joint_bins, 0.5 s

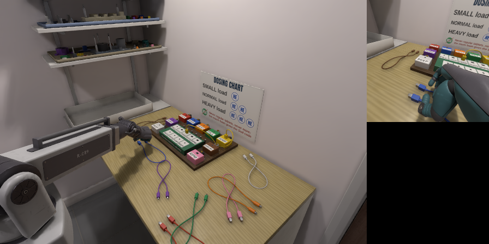R joints -25 75 21 4 -29 40, 609 308 55, 5 50 -86, 99 -11 -1, 8, tips 17 29 104, 18 67 105, 6 36 87, -9 32 79, -18 32 70. Torso joints 702. Base. Camera 123 -552 693, 60 63 -49, 71 -70 -3

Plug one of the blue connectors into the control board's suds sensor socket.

127 118 131 132 142 128 21 128 128 128 128 128 128 128 128 128 128 128 128 128 128 128 128 128 128 128
